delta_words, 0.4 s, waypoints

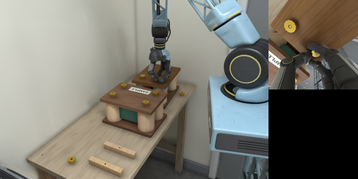R 126 579 1232, 0 100 -1, 94 0 33, 23, tips 0 -15 174, 30 -10 171, 0 31 179, -30 -5 172. Base. Camera 754, -1 47 88, 100 3 0

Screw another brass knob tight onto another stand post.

R right 1 up 1 away 3 cw 7 close 15t500518492i500500500m500475492r500499500 B500500500
